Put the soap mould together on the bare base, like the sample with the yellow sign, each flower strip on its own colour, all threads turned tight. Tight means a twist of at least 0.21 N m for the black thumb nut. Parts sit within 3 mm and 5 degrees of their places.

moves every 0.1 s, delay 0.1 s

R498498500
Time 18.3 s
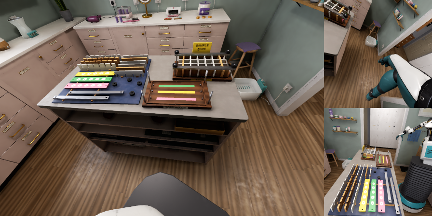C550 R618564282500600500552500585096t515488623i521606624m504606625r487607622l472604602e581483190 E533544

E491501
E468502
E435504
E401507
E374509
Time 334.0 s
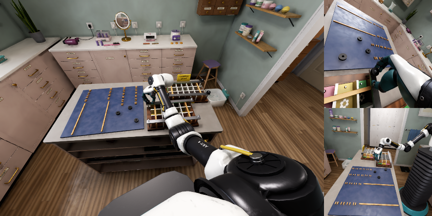C548 R478643395498600501411498546036t515522624i525577626m506571625r490540566l479539560e521611311 E474548

R478498511i499493499
R474497496
R485498481i500499500
R489498474i500501500
R486498474
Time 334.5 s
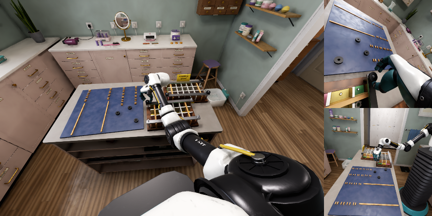C548 R471643393498600501411498546036t512520625i524570625m506571625r490540566l479539560e515611309 E474548

R497498474
R514499476t503505500
R520499492t501501500
R512498510
R508498521t499499500
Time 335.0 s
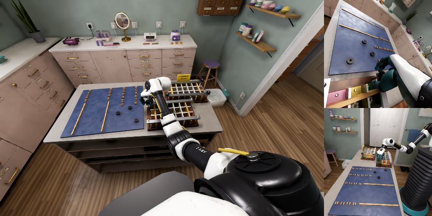C548 R473643388498600501411497546035t516523625i524571625m507574626r490540566l479539560e518615305 E474548

R511498523
R516499520m499495499
R515498518
R498498516
R479498511i499493500m500501500
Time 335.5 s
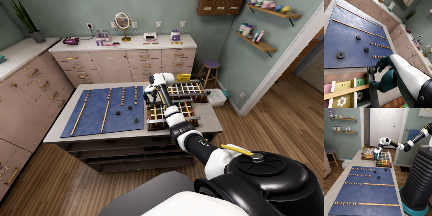C548 R477643397498600501411498546035t515522625i524573625m506570625r490540566l479539560e520609312 E474548

R474498496i500497500m500501500
R485498481i500499500
R489498474i500501500
R486498474t503502500
R497498475t504504500
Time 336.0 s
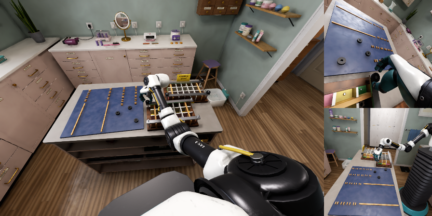C548 R469643391498600501411497546037t514520625i524571625m506571625r490540566l479539560e514612307 E474548

R515499477
R520499492t500501500
R512498509
R508498521
R511499524m499496499
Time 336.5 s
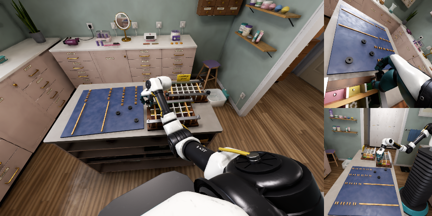C548 R474643390498600501411497546036t515523625i524571625m507576626r490540566l479539560e518614307 E474548

R516499521m499494499
R515498517m499494499
R498497515m500499500
R478498511i499493499m500501500
R474497496
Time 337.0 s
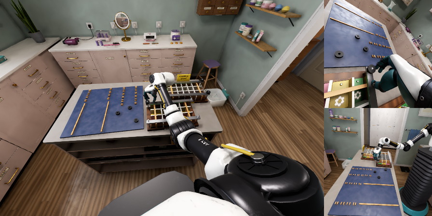C548 R474643398498600501411497546033t515523625i524571625m506570625r490540566l479539560e517607313 E474548

R484498481i500499500m500501500
R489499474i500501500
R485498476
R492498482t504503499
R505498489t503505499
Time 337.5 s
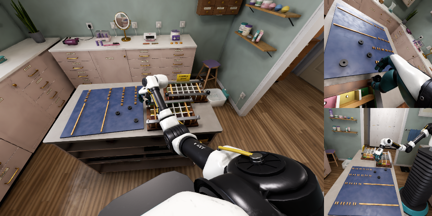C548 R468643390498600501411497546035t515521625i524571625m506571625r490540566l479539560e513613306 E474548

R515499502t501501500
R514499511t499500500
R509498512t499499500
hold
hold
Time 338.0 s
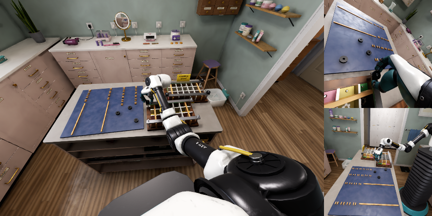C548 R473643392498600501411498546034t515522624i524571625m506571625r490540566l479539560e517612308 E474548

hold
hold
hold
hold
R496499491
R493499483
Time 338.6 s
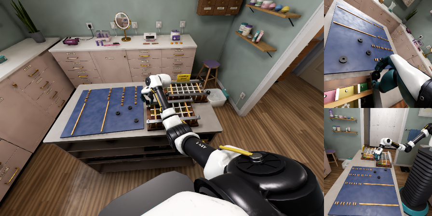C548 R473643392498600501411498546034t515522624i524571625m506571625r490540566l479539560e517612308 E474548

R496500477
R504499480
R507499495
R506498512
R506499522
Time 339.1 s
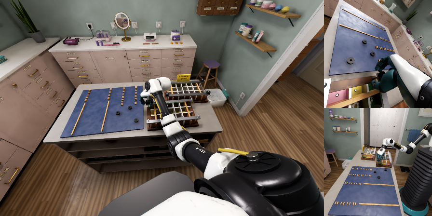C548 R473644387498600501411497546035t515522624i524571625m507573626r490540566l479539560e518616305 E474548

R510498524
R516498520m499495499
R515498517
R497498515m500499500
R478498511i499494499m500501500
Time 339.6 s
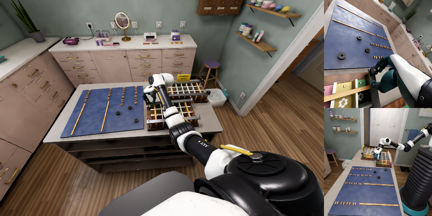C548 R478644396498600501411498546036t515522624i524575626m506570625r490540566l479539560e520609312 E474548

R474497496i500497500
R485498481i500499500
R489498474i500501500
R485498475i500501500
R491498481t504504500
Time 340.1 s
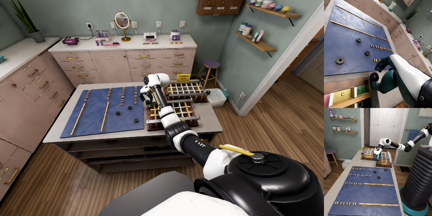C548 R469644392498600501411498546038t512518624i524571625m506571625r490540566l479539560e514612307 E474548

R505499489t504506500
R515499502t501502500
R515498512
R509498512t499499500
hold
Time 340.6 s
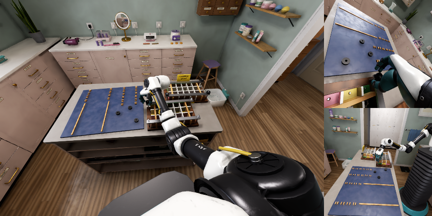C548 R472644392498600501411498546033t516523624i524571625m506571625r490540566l479539560e517612308 E474548

R499498499
hold
hold
hold
hold
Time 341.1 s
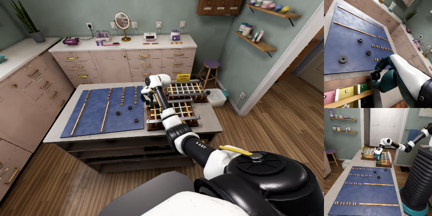C548 R473644392498600501411498546034t515522624i524571625m506571625r490540566l479539560e517612308 E474548

R500489499t500498500i500502500m500502500
R500478499
R499472499
R499475498
R499484498
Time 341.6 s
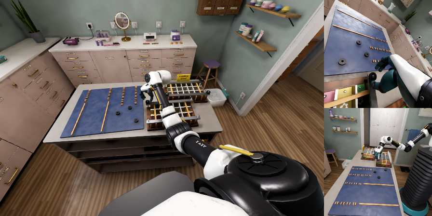C548 R473636392498600501411498546038t515521624i524573625m506573625r490540566l479539560e516610310 E474548

hold
hold
R500498499
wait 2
R495498493500497500500t500496500i500504500m500504500
R491499486500494500500
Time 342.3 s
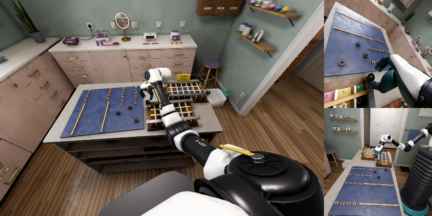C548 R473634392498600501411498546038t515520624i524573625m506574625r490540566l479539560e516610310 E474548

R485500478500490500500
R481500473500488500500
R475500466500484500500
R472501461500481500500
R470503459500480500500
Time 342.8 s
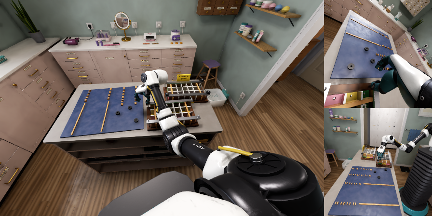C548 R464635381498600501404498528045t515517624i524577625m506577625r490540566l479539560e510613304 E474548

R473507462500482500500
R479517470499487500500
R486527481500492500500
R493536490500496500500
R497538496500497500500
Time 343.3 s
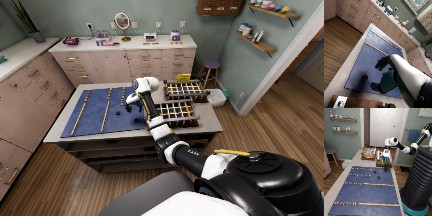C548 R455643367498600500400498506046t515517624i524577625m506577625r490540566l479539560e506616297 E474548

R500532498
R500524499
R500513499
hold
hold
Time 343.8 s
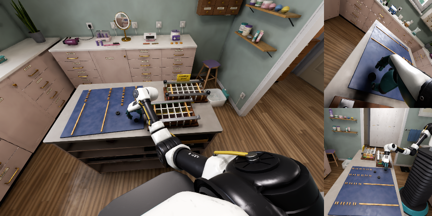C548 R454655367498600500400498504046t515517624i524577625m506577625r490540566l479539560e507617296 E474548

hold
hold
R499505498
R499511498
R499516498
R499514499
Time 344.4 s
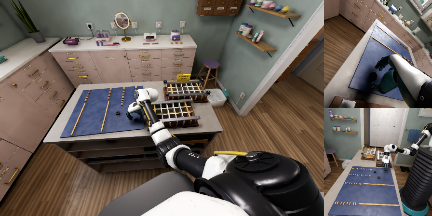C548 R454659367498600500400498504046t515517624i524577625m506577625r490540566l479539560e507618295 E474548

R499509498
hold
hold
R500498499t500506500i500495500m500495500
hold
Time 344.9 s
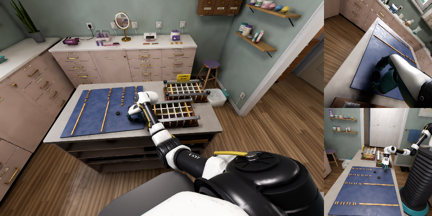C548 R454662367498600500400498504043t515518624i524576625m506576625r490540566l479539560e507618295 E474548

Rt500506500i500495500m500495500
Rt500504500i500496500m500495500
Rt500504500i500496500m500495500
Rt500504500i500496500m500495500
Rt500504500i500496500m500495500
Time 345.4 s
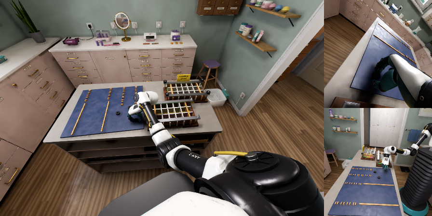C548 R454662367498600500400498504027t515526624i524569625m506568625r490540566l479539560e507618295 E474548

Rt500504500i500496500m500495500
Rt500499500i500496500m500499500
Ri500495500
Rt500502499i499500500m500498499
Rt501511498i499499499m500495498r500500499l500500499
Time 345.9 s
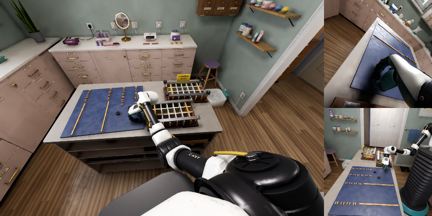C548 R454662367498600500400498504025t515525625i524564626m506566626r490540566l479539560e507618295 E474548

Rt501516497i499497499m500493498r500500497l501500497
Rt501514497i500495499
Ri500494499r500500497l501501497
Ri499494498m500492497r500500497l501500497
Rl500500498
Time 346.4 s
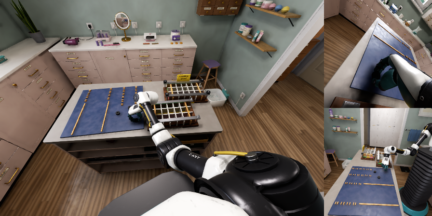C548 R454662367498600500400498504022t516529624i524565625m506566626r490540562l479540556e507618295 E474548

Rt500513496i499494498r500500497l500500498
Rm499492497l500500498
Rr500501497l500501498
R499495499t501514496m499491497l500501498
R499490499
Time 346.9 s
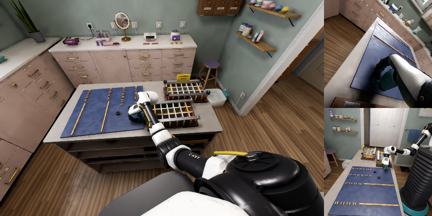C548 R454662367498600500400498504021t515528624i524564625m506565625r490541558l479540552e507618295 E474548

R499483499t501515496i499494498r500501499l500501499
R500479499l500501499
R500471499
R500463499t501516495i499493498m500491496r499501499
R499457499
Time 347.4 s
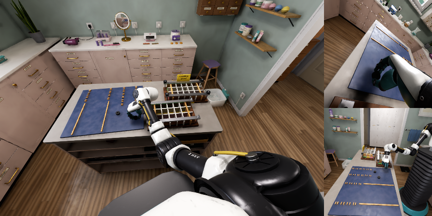C548 R454651367497600500400497504021t515528624i523564625m506565625r490542557l478541551e506617296 E474548

R499457499r500501499
R499462498t501517495r500501499
R500470498
R500481499
R499490499
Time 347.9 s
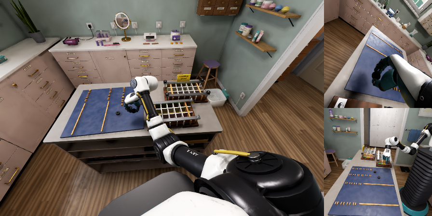C548 R454635367497600500400497504021t515529624i523564625m506565625r490543556l478541551e504614299 E474548

hold
hold
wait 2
R509498502500501500500
R519497506500503500500
R534496511500505500500
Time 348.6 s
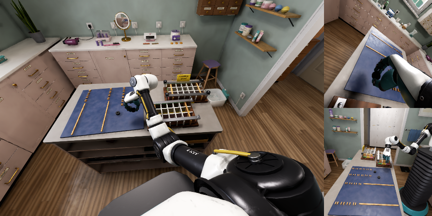C548 R456635367498600500400498505021t515529624i523564625m506565625r490543556l478541551e506614300 E474548

R542496513500506500500
R550496516500506500500t500516495
R552495517500507500500
R554494518500507500500
R554494517500507500500
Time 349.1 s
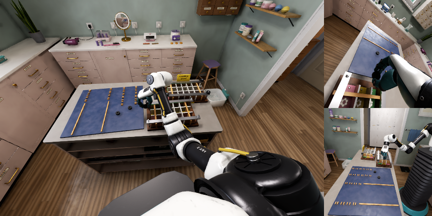C548 R477633375498600500401497515021t515529624i523564625m506565625r490543556l478541551e526617305 E474548

R554494518500507500500
R553495518500507500500
R553495518500507500500
R554494518500507499500
R554494517500507500500
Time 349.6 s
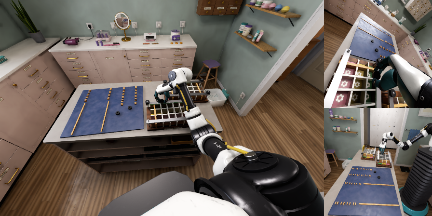C548 R502632385497600500403497526021t515528624i523564625m506565625r490543556l478541551e549612310 E474548

R554494518501508500500
R554495518500508500500
R554494518500507500500
R554494518500507500500
R553494517501507500500
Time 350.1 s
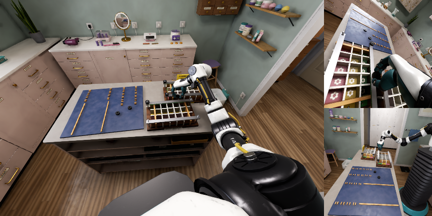C548 R528630394497600500407497537021t515528624i523564625m506565625r490543556l478541551e567603312 E474548

R549495516501506499500
R542496513501505499500
R528503509500504500500
R514510504500503500500
R504510500
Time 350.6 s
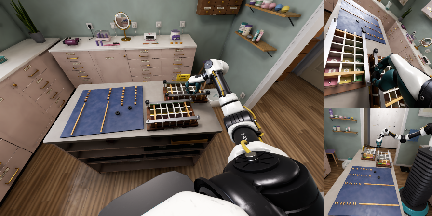C548 R547630401497600501411497546021t515528624i523564625m506565625r490543556l478541551e573596314 E474548

hold
hold
hold
hold
R502504499
R504510499
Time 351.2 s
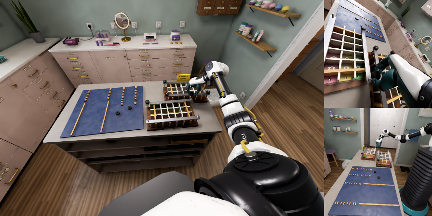C548 R548632401498600501411498546021t515528624i523564625m506565625r490543556l478541551e573597314 E474548

R504513499
R501510499
R500506498
R499504498
R499503498
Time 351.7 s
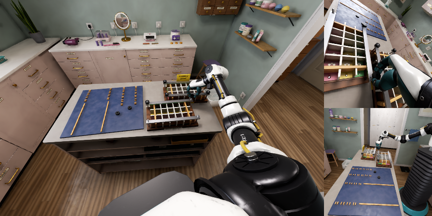C548 R549638401498600501411498546021t515528624i523564625m506565625r490543556l478541551e573598313 E474548

R499503499
R499503499
R500503498
R500503498
R500501498
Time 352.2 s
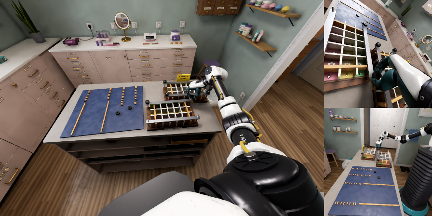C548 R549640402498600501411497546021t515529624i523564625m506565625r490543556l478541551e572599313 E474548

hold
hold
hold
hold
R500500498
R500502498m500490496
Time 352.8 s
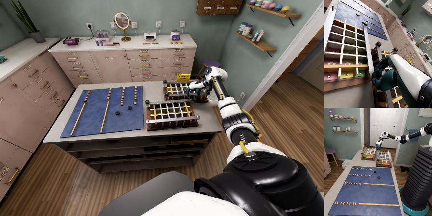C548 R549640402498600501411498546021t514529624i523564625m506565625r490543556l478541551e572599313 E474548

R500504498
R500504498t500512497i500495499m500492497
Rt500504499i500498500m500497499
Rt500499500i500501500m500501500
Rt500496500i499503500m500503500
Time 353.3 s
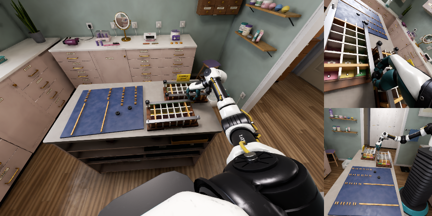C548 R549643402498600501411498546022t514528624i524565625m506566625r490543556l478541551e572599313 E474548

Rt500495500i500505500m500504500
hold
Ri500502500
Rr500499502l500499501
R498498498t501499500i500501500m500501500r500497503l501497503
